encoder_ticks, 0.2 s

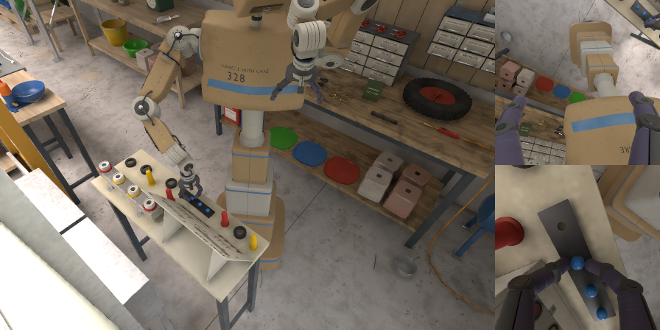R joints 49 28 -91 75 -59 -28 9, 324 -241 876, 0 0 -100, -51 86 0, 17, tips 0 -17 146, 0 17 147. L joints 152 7 -126 93 -72 75 -108, 290 155 1422, -27 0 -96, 0 -100 0, 126, tips 0 75 146, 0 -74 147. Torso joints 743. Base. Camera 1095 70 1962, -68 -5 -73, -10 99 2
2609,2365,1016,2896,1380,1728,2145,17,0,-17,146,0,17,147,3780,2126,617,3108,1231,2904,821,126,0,75,146,0,-74,147,743,0,0,2048

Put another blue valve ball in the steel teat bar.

2609,2365,1016,2898,1378,1727,2147,0,0,-12,146,0,12,147,3780,2126,617,3108,1231,2904,821,126,0,75,146,0,-74,147,743,0,0,2048
